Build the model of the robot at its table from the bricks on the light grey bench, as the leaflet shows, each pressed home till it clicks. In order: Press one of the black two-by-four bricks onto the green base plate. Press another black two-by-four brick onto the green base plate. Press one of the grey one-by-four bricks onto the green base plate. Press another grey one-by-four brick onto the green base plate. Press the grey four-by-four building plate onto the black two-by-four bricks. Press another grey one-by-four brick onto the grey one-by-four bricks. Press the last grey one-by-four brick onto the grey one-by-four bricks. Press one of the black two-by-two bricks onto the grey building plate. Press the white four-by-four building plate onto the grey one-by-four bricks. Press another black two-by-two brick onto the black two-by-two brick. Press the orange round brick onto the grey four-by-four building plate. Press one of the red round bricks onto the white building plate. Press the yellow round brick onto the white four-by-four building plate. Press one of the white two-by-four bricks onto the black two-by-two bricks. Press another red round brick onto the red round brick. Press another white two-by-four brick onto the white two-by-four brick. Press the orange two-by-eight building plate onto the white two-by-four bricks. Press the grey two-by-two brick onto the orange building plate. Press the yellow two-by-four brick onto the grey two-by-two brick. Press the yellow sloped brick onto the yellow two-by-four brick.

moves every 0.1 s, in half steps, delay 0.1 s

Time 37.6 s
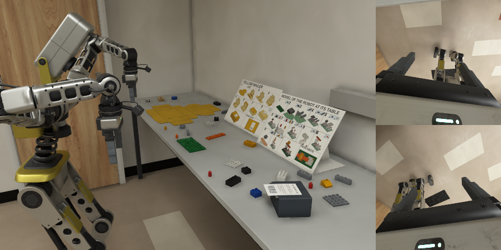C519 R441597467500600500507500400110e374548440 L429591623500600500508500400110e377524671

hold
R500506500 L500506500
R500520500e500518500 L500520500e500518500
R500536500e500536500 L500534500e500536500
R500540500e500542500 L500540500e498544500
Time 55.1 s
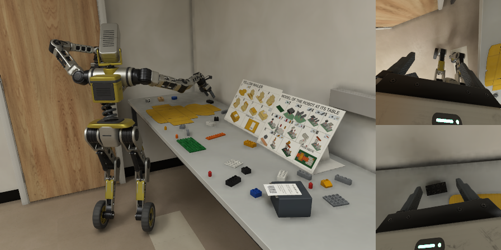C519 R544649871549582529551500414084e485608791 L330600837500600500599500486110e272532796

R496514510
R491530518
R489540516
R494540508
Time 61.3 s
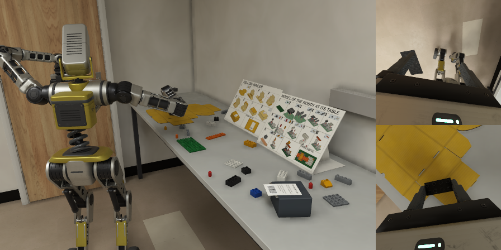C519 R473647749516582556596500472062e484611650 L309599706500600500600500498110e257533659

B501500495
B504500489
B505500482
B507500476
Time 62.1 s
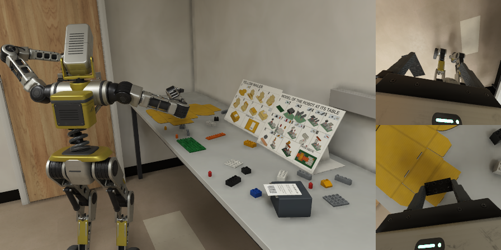C519 R486647741522582553592500462062e487611641 L319600715500600500599500488110e262533673

B516500447
B518499442
B519499437
R502502500 L502500502 B520499433
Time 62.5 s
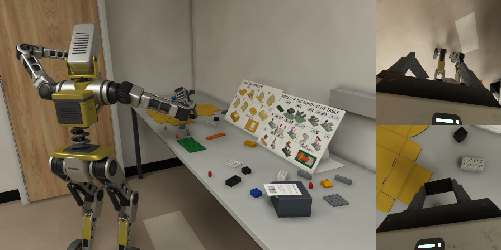C519 R504647727530582549585500448062e489611628 L335600728500600500596500473110e272532695

B522499429
R500500498 B523498426
B524498423
B524498420
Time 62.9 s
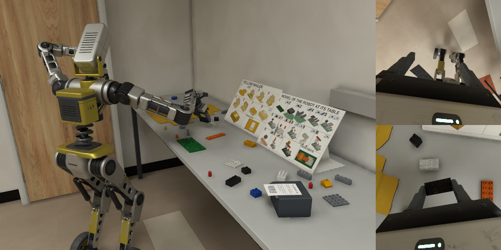C519 R525647703540582542572500431062e489611610 L360600740500600499588500453110e292532721

B525498418
B525498417
B526498416
B526498415
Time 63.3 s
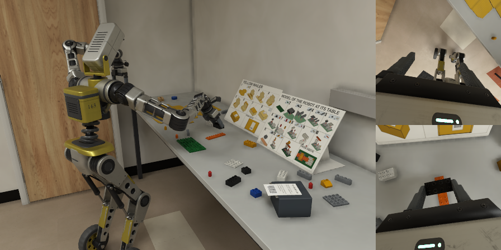C519 R542647671549582531553500415062e485610589 L391600748500600499574500433110e320532746

R502500499 B526498415
B525498415
B525498416
B525498418
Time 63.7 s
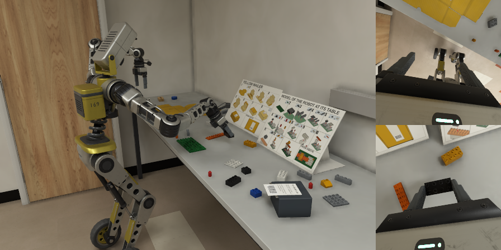C519 R551647634555582517530500405062e474610570 L425600747500600499554500416110e356532764

B525498420
B524498423
B522499426
B521499429
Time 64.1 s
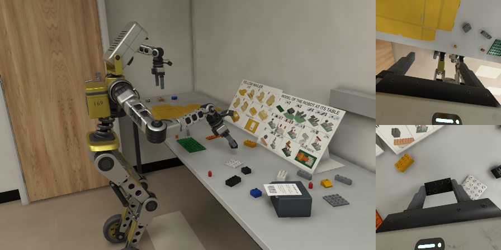C519 R551647598558582504506500400062e461610555 L456600738500600499532500405110e393532771

R499500502 B521499432
B520499436
B518499441
B516499447
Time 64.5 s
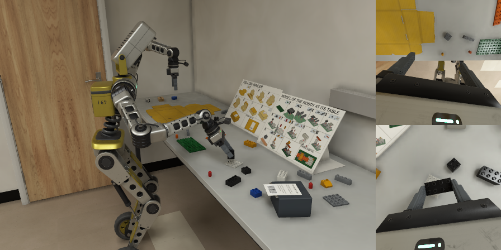C519 R543647569557582492485500401062e446611545 L479600725499600500512500401110e424532771

R500498500 B514499452
B513499457
B512500463
R502500502 L498500502 B510500469
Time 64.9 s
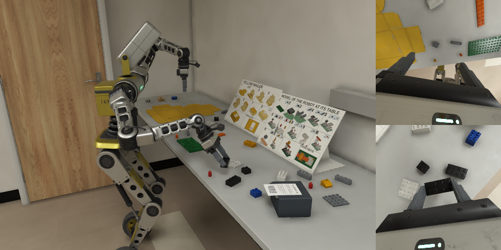C519 R534647549555582483470500404062e435611539 L494600713499600500497500400110e447532766

B507500475
B505500482
R500500500 B504500488
hold
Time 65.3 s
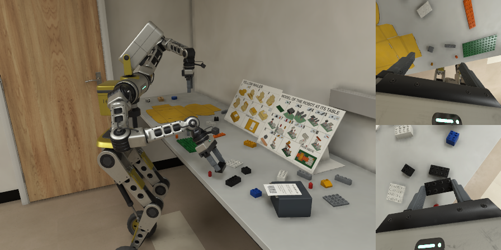C519 R529647539554582479463500407062e429611537 L501600706500600500489500401110e458533763

hold
hold
hold
hold
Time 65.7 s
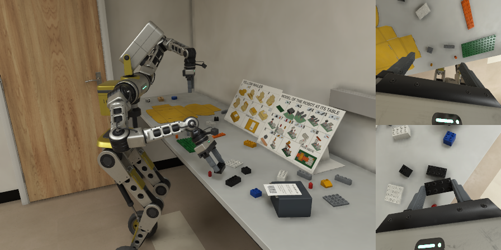C519 R528647538554582478462500407062e428611537 L502600705500600500488500401110e459533762

R502500526500496500500
R504500556500490500500
R507500583500486500500
R508500597500482500500
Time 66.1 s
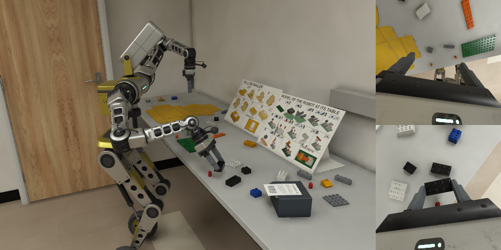C519 R528647544554582480465500406062e429612538 L502600705500600500488500401110e459533762

R505500607500480500500
R501498608500480500500
R495500610500480500500
R491500610500480500500
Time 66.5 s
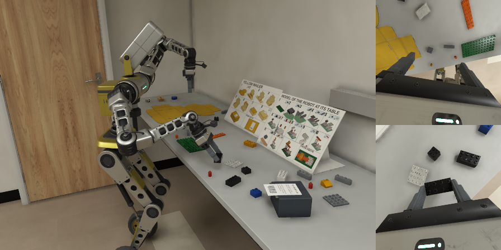C519 R529647566557581488479500402062e435618542 L502600705500600500488500401110e459533762

R485500609500480500500
R479500607500480500500
R471500606500480500500
R465500604502480500500
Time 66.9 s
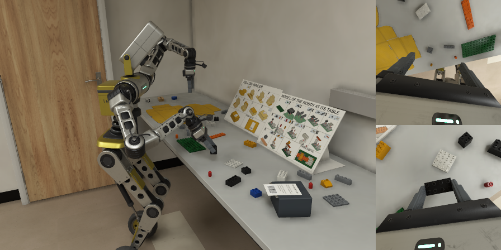C519 R525647590558581496494500400062e441624548 L502600705500600500488500401110e459533762

R459500602500480502500
R454500599500480502500
R450500597500480500500e524520532
R444500595500480500500
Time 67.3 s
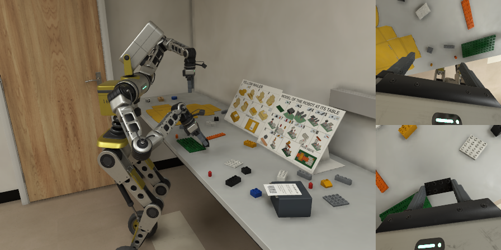C519 R516646612558582505508500400062e446629555 L502600705500600500488500401110e459533762

R442500593500480500500
R440502590500480500500
R438506590502480502500
R438508590502480502500
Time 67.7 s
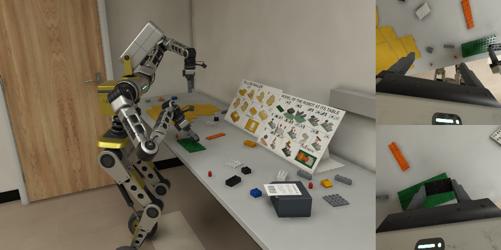C519 R503646632557581513523499403062e451635564 L502600705500600500488500401110e459533762

R445512583500480500500
R454518569500484500500
R471526542500490500500
R489532517
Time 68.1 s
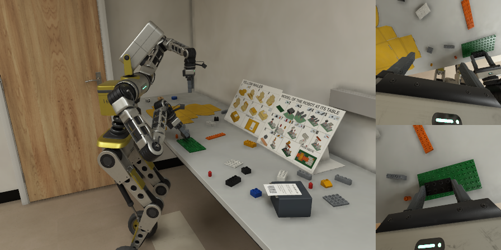C519 R490649649554581521536500407062e453641576 L502600705500600500488500401110e459533762

R498524504500498500500
hold
hold
hold
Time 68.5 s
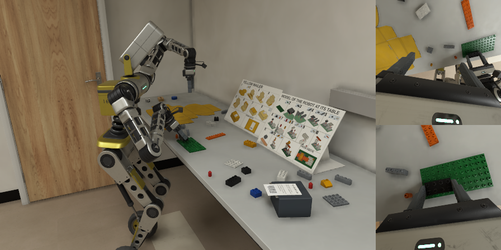C519 R489654652554581522538500408062e451642576 L502600705500600500488500401110e459533762

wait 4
R504506504500500502500
R507512508500498502500
R508510506
hold
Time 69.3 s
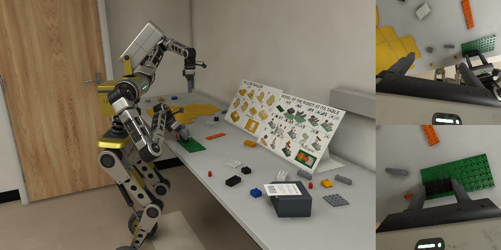C519 R490655653553582522539500408062e451642576 L502600705500600500488500401110e459533762

hold
hold
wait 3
R500506500
R500510502502502500500
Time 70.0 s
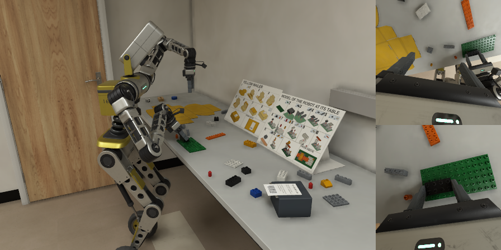C519 R490655653553582522539500408062e451642576 L502600705500600500488500401110e459533762

R500512502
R500512500
R500512498
R498514498
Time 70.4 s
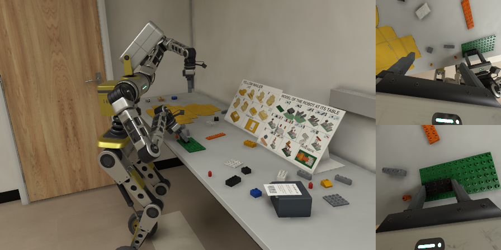C519 R490658653553581523539501408062e450643576 L502600705500600500488500401110e459533762

R498528496e493498488
R498538494
R498536494
hold
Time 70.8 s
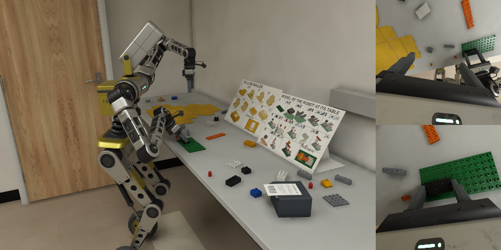C519 R490658653555580524539501408062e449642574 L501599705500600500488500401110e459532762

hold
hold
R498538494
R498542494
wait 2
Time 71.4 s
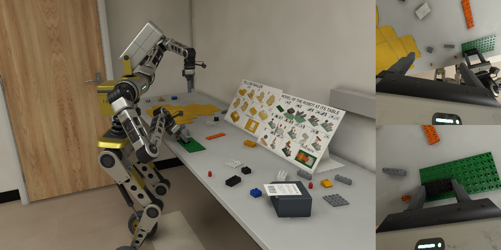C519 R490658653556579524539501408062e448642574 L501600705500600500488500401110e459533762

R499522492
R499506492493500510510
R498502494
hold
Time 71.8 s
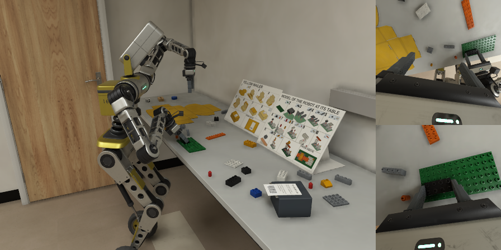C519 R490659652554581524539501408068e449642574 L502600705500600500488500401110e459533762

R500498500
R500496500
R500488500
R500478500
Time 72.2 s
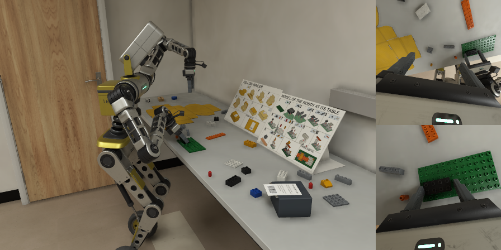C519 R490658652553582522539500408072e450642575 L502599705500600500488500401110e459533762

R500476500
R500478500
hold
R500498500500500502460
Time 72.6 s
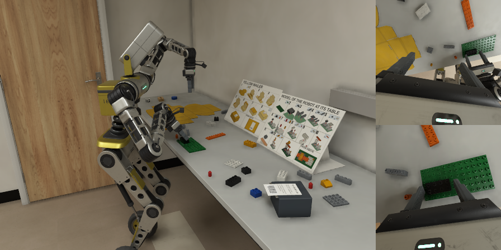C519 R490654652553582522539500408072e452642576 L502600705500600500488500401110e459533762

R500504500495500512460
R500504502490500523460
R500504502488500529466
R500504502488500531500e542482529
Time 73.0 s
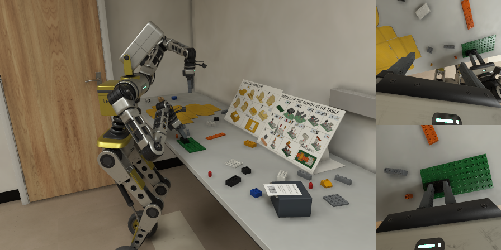C519 R490654652546587519539500408023e455641580 L502600705500600500488500401110e459533762

R498504502488500531500e549472519
R500502500488500531500e547468517
R500502502488500531500e543468517
R498502502488500529500e539468515
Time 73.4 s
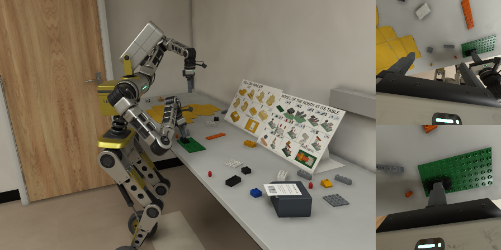C519 R490654652524596510539500408000e464636585 L502600705500600500488500401110e459533762

R498502502488500529500e537464512
R498500500490500529500e535464510
R500500500493500518500
R500500500498500506500
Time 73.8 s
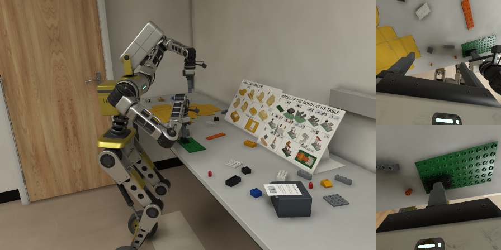C519 R489655653502600501539500408000e472629588 L502600705500600500488500401110e459532762

R500504500e502494494
R500512500e503490488
R500518498e501492486
R500522496e499494486
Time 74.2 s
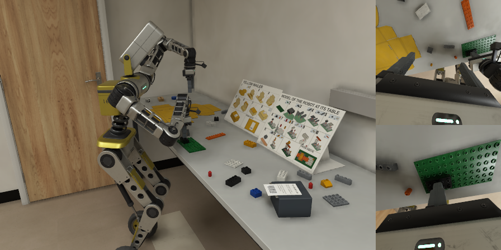C519 R489656653500600500539500408000e474627588 L502599705500600500488500401110e459532762

R500530496e497498484
R500540494e495500486
Re493506488
hold
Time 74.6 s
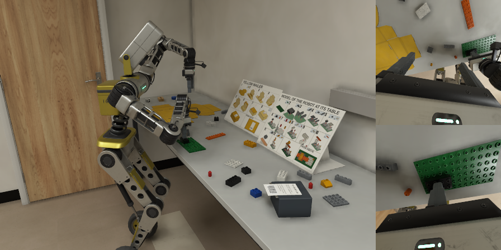C519 R489656653501600501539500408000e475624586 L501599705500600500488500401110e459532762

R500542494
hold
R500538494
R500520496e501494492
R500500498e513478491
